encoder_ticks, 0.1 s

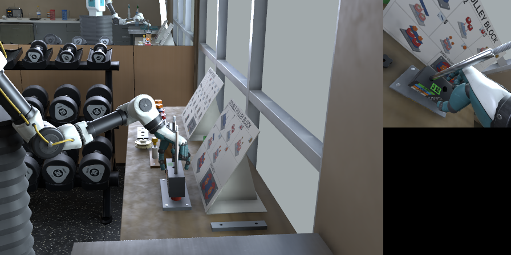R joints 25 0 79 -26 -75 27, 554 -305 105, -8 -16 -98, 87 -49 1, 41, tips 15 8 124, 15 85 125, 6 43 74, -10 40 66, -21 39 60. Torso joints 447. Base. Camera -214 -1430 661, 57 77 -30, 81 -59 2
2327,2043,2950,1748,1196,2350,41,15,8,124,15,85,125,6,43,74,-10,40,66,-21,39,60,447,0,0,2048

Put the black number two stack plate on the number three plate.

2315,2027,3030,1738,1134,2320,40,15,9,124,14,85,126,6,43,74,-10,41,66,-21,39,60,447,0,0,2048
